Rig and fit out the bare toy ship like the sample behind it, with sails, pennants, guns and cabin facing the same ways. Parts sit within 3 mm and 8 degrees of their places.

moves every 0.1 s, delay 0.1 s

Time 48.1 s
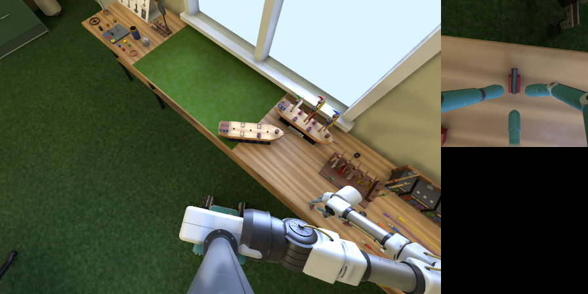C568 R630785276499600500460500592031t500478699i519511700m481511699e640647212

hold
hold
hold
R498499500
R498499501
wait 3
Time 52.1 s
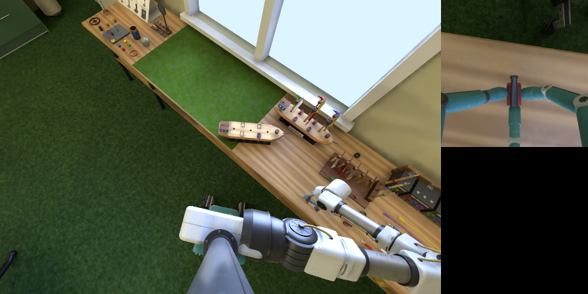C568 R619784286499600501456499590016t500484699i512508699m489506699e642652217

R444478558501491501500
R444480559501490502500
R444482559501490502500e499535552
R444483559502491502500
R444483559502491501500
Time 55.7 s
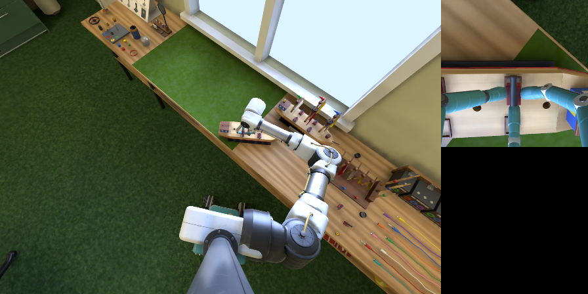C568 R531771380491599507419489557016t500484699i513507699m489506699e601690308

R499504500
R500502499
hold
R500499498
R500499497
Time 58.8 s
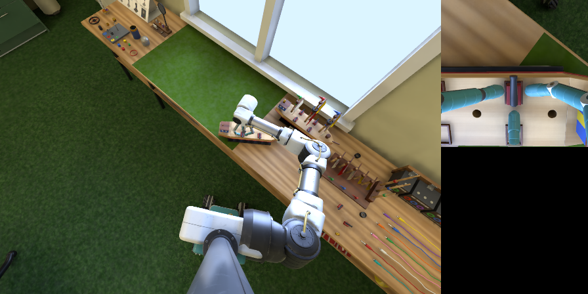C569 R531774380502600498420503559032t500478699i519511699m481511699e592690314

R510473491500498500500
R524473481500494500500
R539477469500489500500e546485475
R553484459500485500500
R561491452499483500500
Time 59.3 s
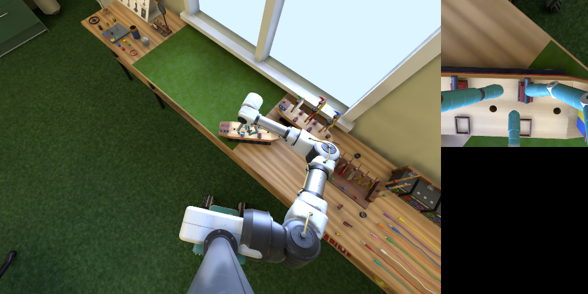C569 R536766376502600498418503557032t500477699i519511699m481511699e601686311

R564496449499482500500
R564499449499482501500
R564501449499482501500
R564502449499482500500
R564503449499483500500e543481436
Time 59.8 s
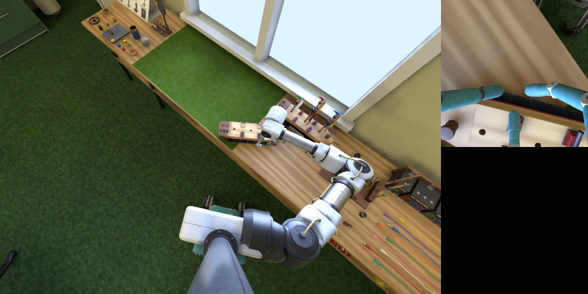C568 R563764356501600499406502533032t500477699i519511699m481511699e623681290

R563504449499483500500
R564505450500483500500
R564505449500482500500
R564506449500482500500
R563506449499482501500
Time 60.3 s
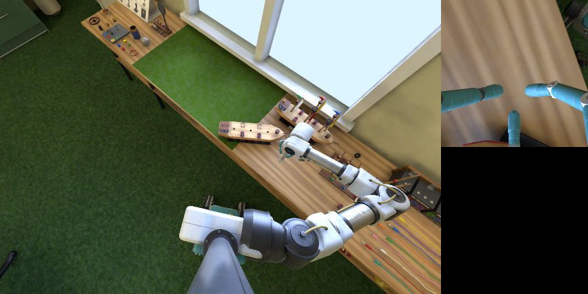C568 R588765337501600499400502510032t500477699i519511699m481511699e638673264

R564506449499482500500
R564506450499482500500
R564506449500482500500
R564506449500482500500
R564507449500482500500
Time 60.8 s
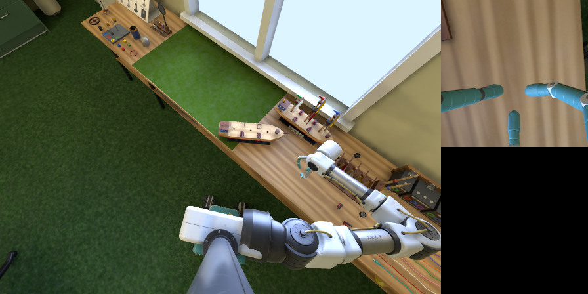C568 R614769317501600499401501485032t500477699i519511699m481511699e644664238

R564508450500482500500
R564509450500482500500
R564509450500482500500
R564511450500483500500
R563513450500483500500
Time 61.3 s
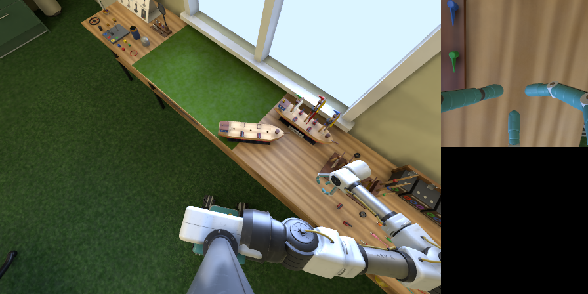C568 R640772298500600499408500461032t500477699i519511699m481511699e642653219

R561516451501483500500e495490480
R559520453501483500500e497496488
R549521461501486500500e499502495
R534522472500490499500
R519518484500494499500
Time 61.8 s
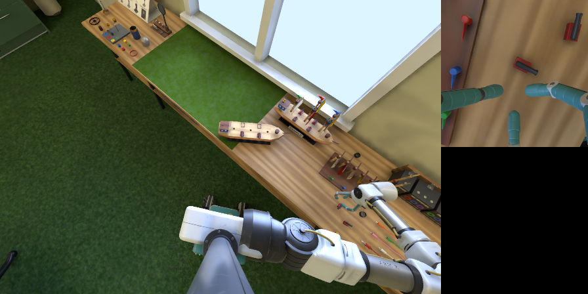C568 R664780279499600500419499441032t500477699i519511699m481511699e640649211

hold
R502504497
hold
hold
hold
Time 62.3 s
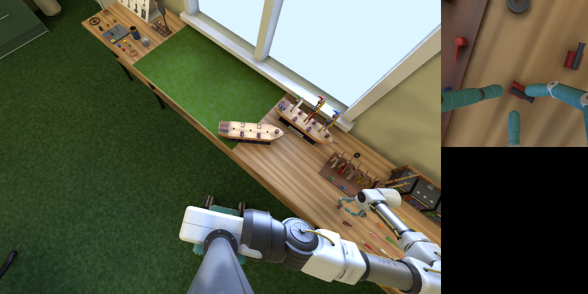C568 R670785275500600500422500437032t500477699i519511699m481511699e640650212

hold
hold
R498498500
hold
R498498500
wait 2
R498503499
R497509498
R497516498499499500500
R497521498
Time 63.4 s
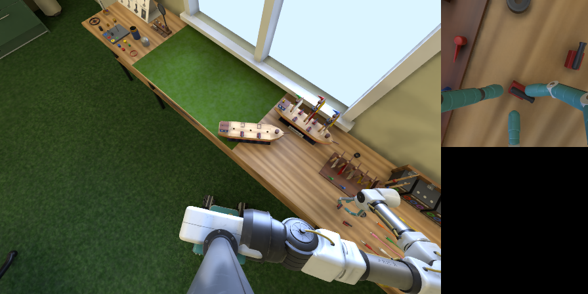C568 R669786276500600500422500437032t500477699i519511699m481511699e640650213

R497521499
R498518499500500500500
R498511499
hold
hold
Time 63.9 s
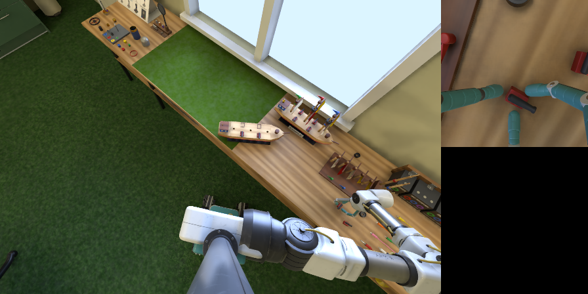C568 R669794275500600499423499437032t500477699i519511699m481511699e641654217

hold
hold
Rt500504500i496498500m504498500
hold
Rt500504500i496498500
Rt500504500i496498500m504498500
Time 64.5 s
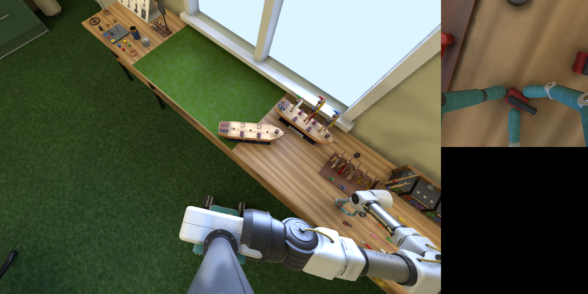C568 R669794275500600499423499437025t500481699i516509699m484509699e641654217

Rt500504500i496498500m504498500
Rt500499500i499500500m501500500
Rt500503499i495497498m505497498
Ri494496497m506497497
Rt500505499i493496498m507497498
Ri493497498
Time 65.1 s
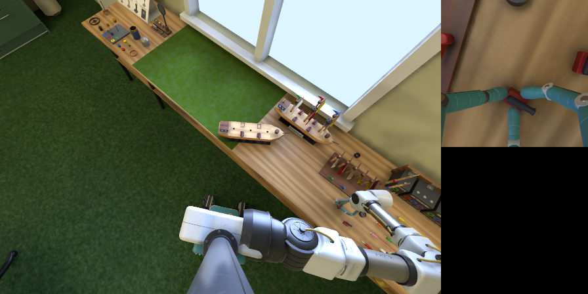C568 R669794275500600499423499437019t500484699i514507699m486507699e641654217

hold
Ri493498498
hold
hold
R497491502500501500500i492499498
R492483506500504500500
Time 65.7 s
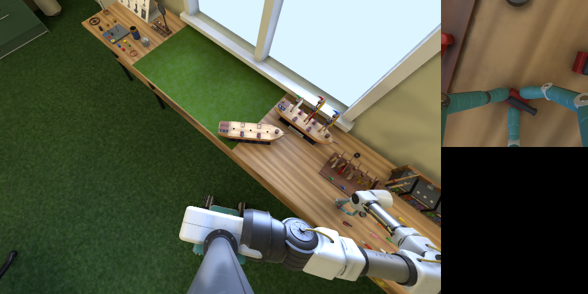C568 R669794275500600499423499437017t500486699i513506699m486507699e641654217

R481474519501511500500m507498498
R468470532501519501500i493498498
R455470545501526501500
R448473553501531502500m508498498
R444476557501534502500
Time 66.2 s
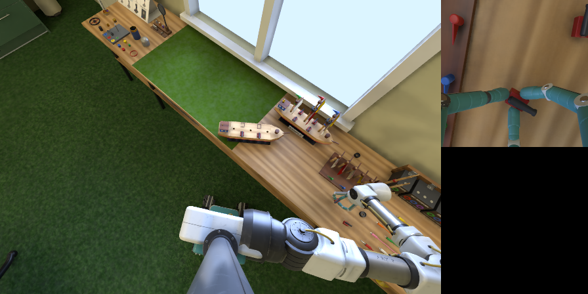C568 R661786284499600500413499451017t500486699i513507699m486507699e641652216

R442479560501535502500
R441481560501535502500
R441483560501535502500i492499498
R441484560501536503500
R441484560501536503500e501520546
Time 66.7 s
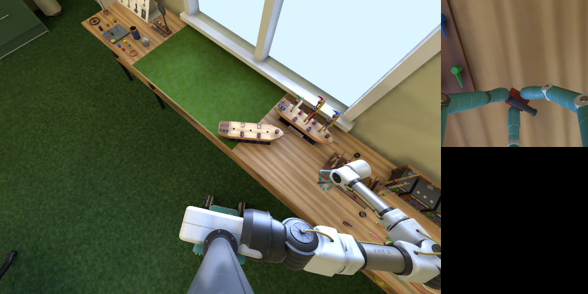C568 R638778307497600502400497495017t500486699i513507699m486507699e643658226

R441486560501536503500m508499498e499520549
R441486560500536503500e497518552
R441487560500536503500t500501500
R441487560500536504500
R441487560500536504500i493499498
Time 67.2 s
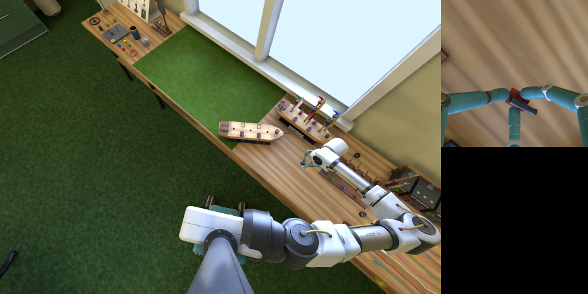C568 R615773331495600505410493543017t500486699i513508699m486508699e642667246

R440487560500536504500
R440488560500536504500
R440489560500536504500e475517561
R441490560500536504500
R440491561499536504500i492499498
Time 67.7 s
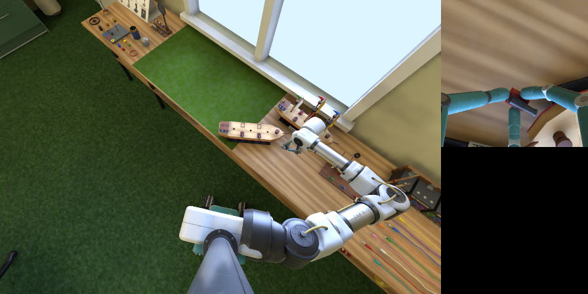C568 R592768356492599507442490581017t500486699i513508699m486508699e636675270

R440493560499536505500
R440496560499536505500
R443500557499534505500
R448505552499531504500e455514548
R460510539500524503500e463511536
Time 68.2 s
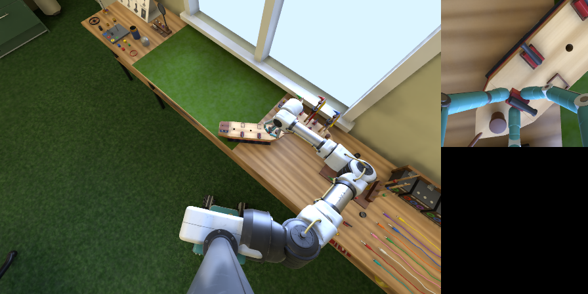C568 R569766380490599509488490599017t500486699i513508699m486508699e620682294

R474514525500516502500
R487511512
hold
R498501500501501500500
hold
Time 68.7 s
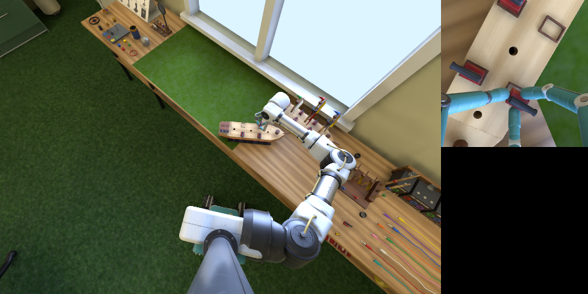C569 R559771391489599510511491599017t500486699i513508699m486508699e610685303

hold
R498499499
R498500499
R498503499501498499500
R498504499501497499500
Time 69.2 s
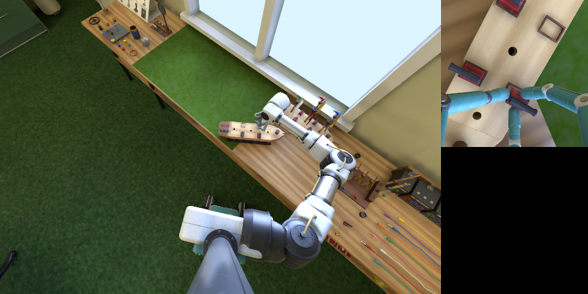C569 R559771391489599511511490599017t500486699i513508699m486508699e610685303

R498505499
R499504499
hold
hold
R500500498
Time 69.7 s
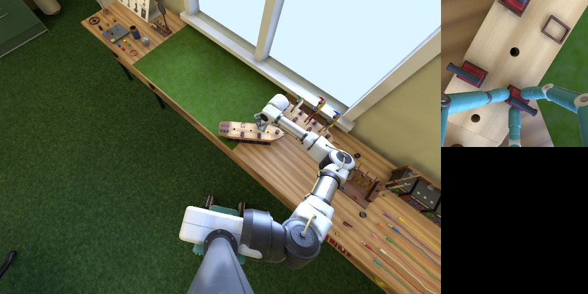C569 R558773390490599512508489599017t500486699i513508699m486508699e610686303

hold
R500499497
R500499498499500499500i493499498
R499500499497500496500
R497500501495500494500
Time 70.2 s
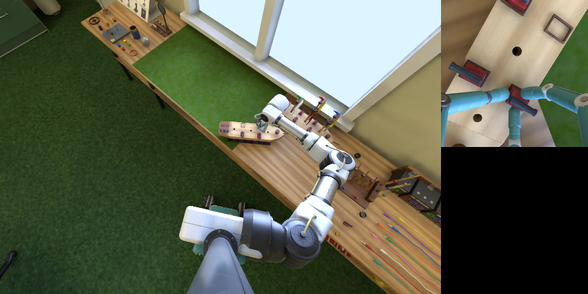C568 R559774390490599511508490599017t500486699i513508699m486508699e610686302

R495501502494500493500m509498497
R495500502494500493500
R496500502495500494500i492498498m508499498
hold
R498499500498500497500
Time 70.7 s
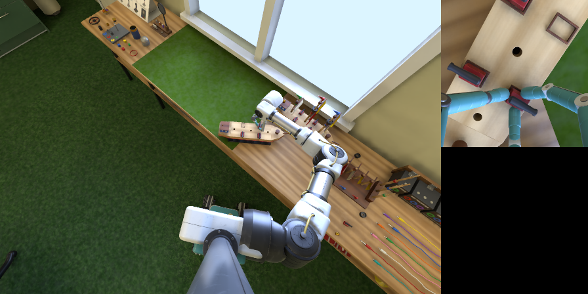C569 R559774390499600504508496600017t500486699i513508699m487508699e604686308

hold
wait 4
Ri492499498
hold
R500499498
hold
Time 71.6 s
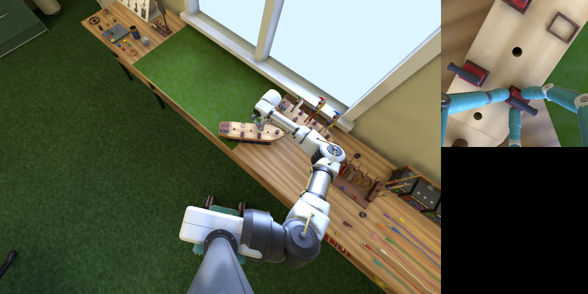C569 R559774390500600502508498600017t500486699i513508699m487508699e602685309

hold
R499499499
hold
Rt500500499i494499498m506499498
Rt500500499i498500500m502500500
Rt500499500i501500500m499500500
Rt500499501i501501500m499501500
Rt500498501i502501500m498501500
Rt500497500i502502500m498502500
Rt500494500i504503500m496503500
Rm497502500
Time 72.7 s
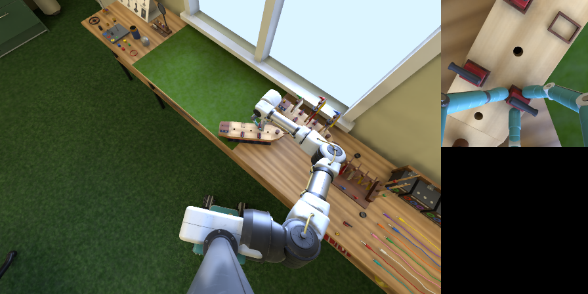C569 R559774390500600502508498600023t500484699i516509700m484509700e602685309

Rt500496501
Ri501500500m499500500
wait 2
R499497499
R499490499
R500481498
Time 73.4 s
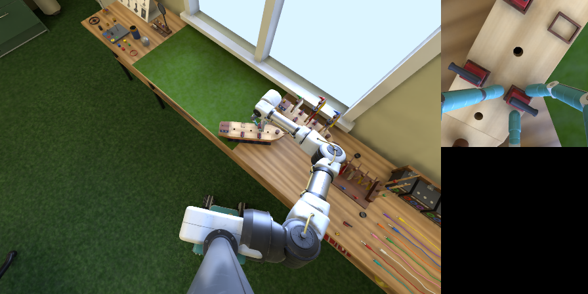C569 R559774390500600502508498600032t500478700i519511700m481511700e602685309

R505474491
R513471481
R527475465
R539481451e549488458
R548489440e554488447
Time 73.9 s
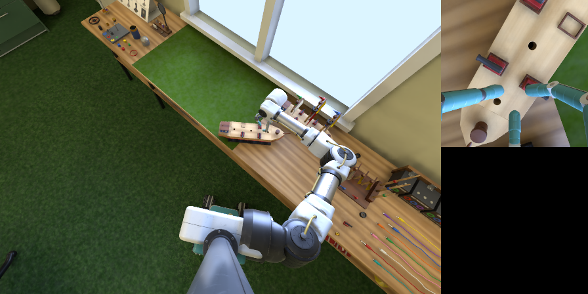C569 R564765384501600503508497600032t500478700i519511700m481511700e610682305

R551494435
R551498433
R551500434
R551502434498500500500
R551502434
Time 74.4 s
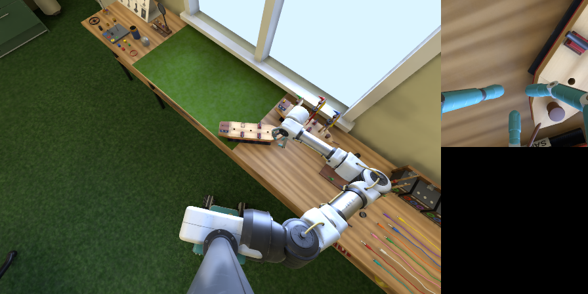C568 R584764359500600503508497600032t500478700i519511700m481511700e630678282

R551504433
R551504434
R551505433
R551505434499500500500
R551506434
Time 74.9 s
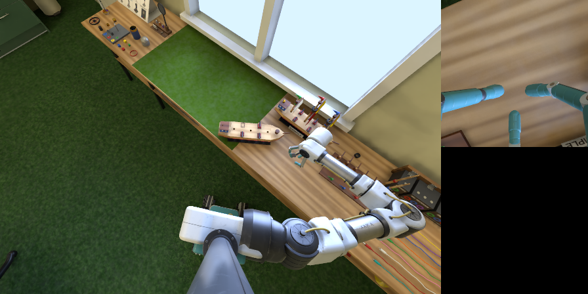C568 R605766333500600502508498600032t500478700i519511700m481511700e641671254

R552506434
R551506434
R552506434
R551506434499500500500
R552506434
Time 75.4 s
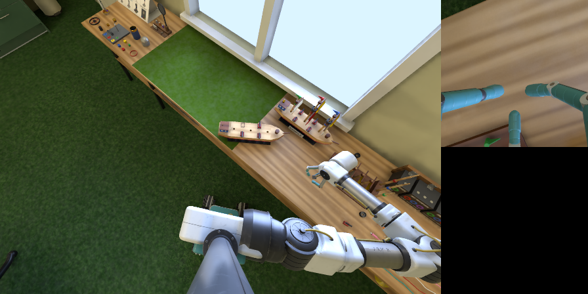C568 R626769307500600501508499600032t500478700i519511700m481511700e643659227

R552507435e490471452
R551508434
R551509435
R551510434
R551512434499500500500
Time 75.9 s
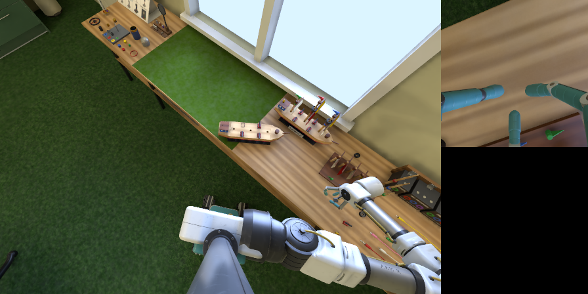C568 R647773282500600501508499600032t500478700i519511700m481511700e639647208

R550514435
R548518437
R545522442
R535523455
R523521471
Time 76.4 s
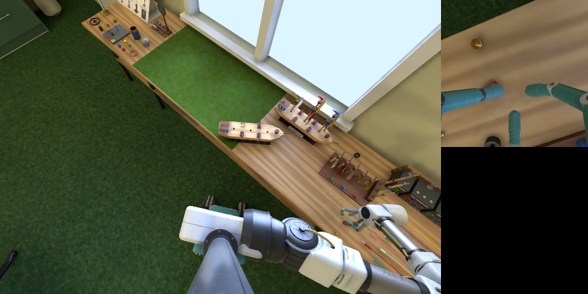C568 R665779259499600500508500600032t500478700i519511700m481511700e636640201

R511514486
hold
R500502498
hold
hold
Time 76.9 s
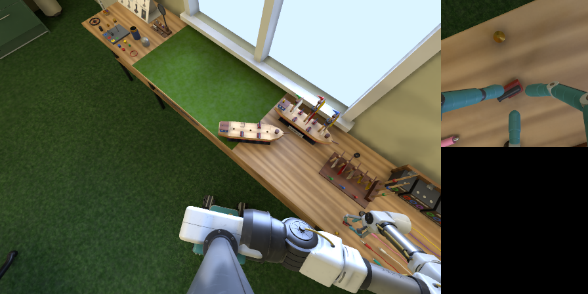C568 R671785252500600500508500600032t500478700i519511700m481511700e636641203

R498499500
hold
hold
R497498501
hold
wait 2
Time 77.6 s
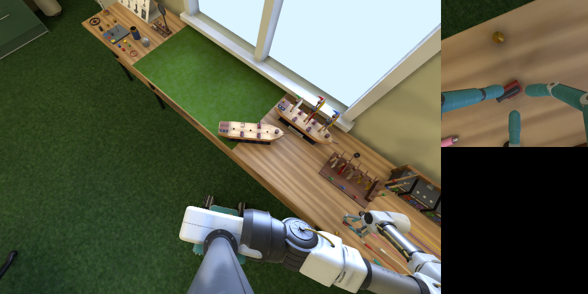C568 R671785252500600500508500600032t500478700i519511700m481511700e636641203

hold
R499504500
R499509500500501500500
R499517500
R499521500
R498521499
R498518500
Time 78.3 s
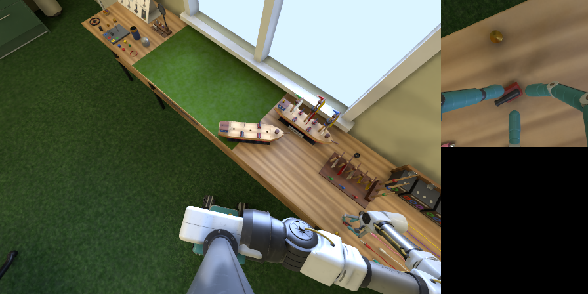C568 R671790252500600500508500600032t500478700i519511700m481511700e638644205

R498511499
hold
hold
hold
hold
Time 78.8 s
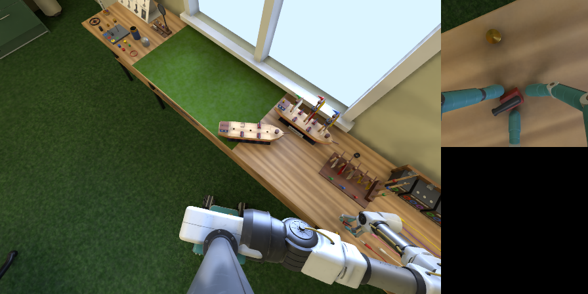C568 R671795252500600500508500600032t500478700i519511700m481511700e639646208

Rt500506500i495497500m504497500
hold
Rt500506500m505497500
Rt500501500i499499500m501500500
Rt500505498i494496498m506497498
Rt500506497i493496497m507495497
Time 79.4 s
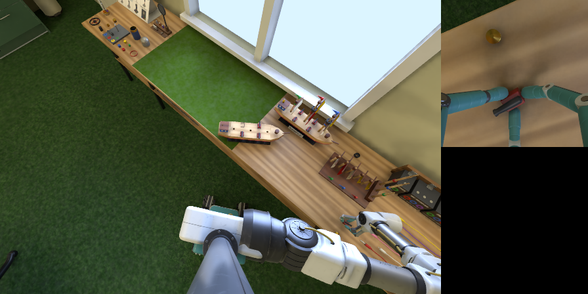C568 R671795252500600500508500600021t500484700i514508700m485509700e639646208

Rt500506498m507495497
Rm507495498
Ri498499500
Rt500505499m506494498
hold
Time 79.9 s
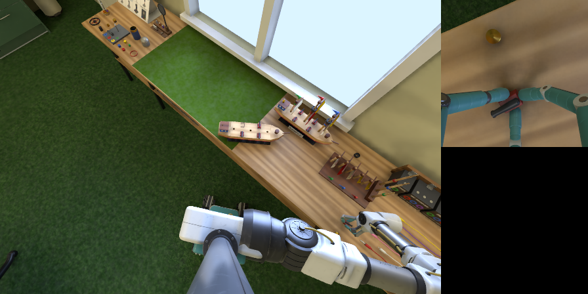C568 R671795252500600500508500600016t500486699i511506698m487509699e639646208

hold
R496491502t500504499i499500500m503494498e499501497
R492483507500498500500e497497492
R480474519500492500500e496495490
R466469533501486500500i500499500m505494498
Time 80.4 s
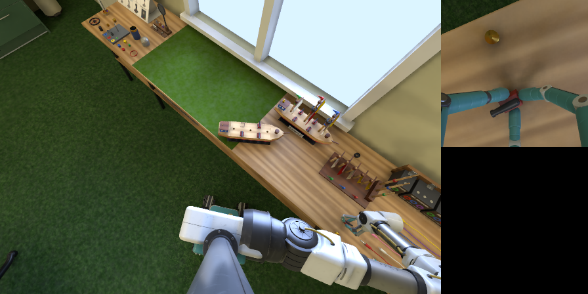C568 R670792253500600500508500600016t500486699i510507699m486509699e638645207

R454469546501481500500
R447472554501478501500
R443476557501476501500
R442478559502476501500
R441480559502475501500
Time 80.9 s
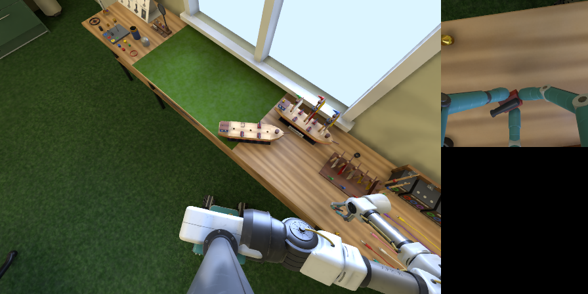C568 R654782270499600501484499599016t500486699i511506699m486508699e638643205

R441482559502475501500
R440483559502475501500
R440484560502475501500i500501500
R440485560502476501500
R441485560503475501500i498499499m505495498
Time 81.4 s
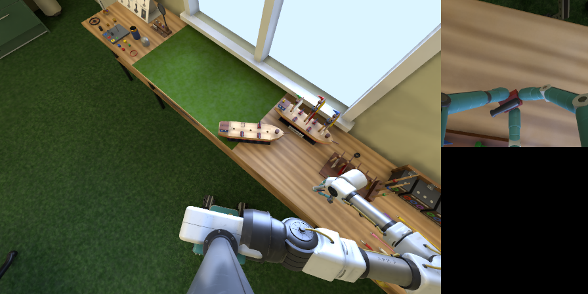C568 R629774296497600503448496585016t500486699i511506699m486508699e641651215

R440486560503475501500
R440486559503475501500e503528553
R440486559503475500500i500499500e500527558
R441485559503476500500e496526562
R441486559503475500500e492526564
